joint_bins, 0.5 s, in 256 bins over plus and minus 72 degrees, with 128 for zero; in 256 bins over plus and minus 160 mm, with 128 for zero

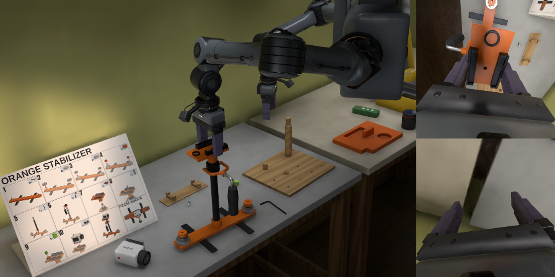R joints 70 60 -90 112 -78 -15 140, 395 -309 104, 0 0 -100, 0 100 0, 94. L joints 135 60 -136 115 -76 16 10, 423 372 296, 0 0 -100, 79 -61 0, 62. Torso joints 517. Base. Camera -32 1708 1049, 29 -84 -46, -95 -30 -6

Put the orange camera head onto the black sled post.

128 128 128 128 128 128 128 255 127 128 128 128 129 127 128 208 128 128 128 128
